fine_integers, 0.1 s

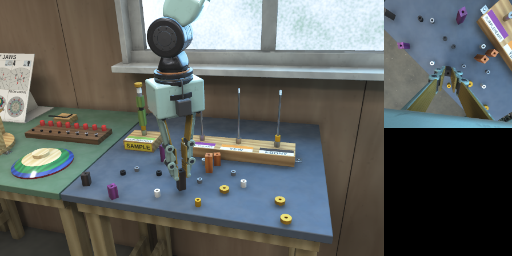R 815 27 73, 0 0 -100, -77 -64 0, 19. Base. Camera 562 721 515, 27 -87 -41, -96 -28 -5
81530,2667,7265,-28463,13262,-27,1927,0,0,0

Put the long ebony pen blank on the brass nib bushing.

79697,793,10232,-28197,13818,-29,1176,2,4,-1
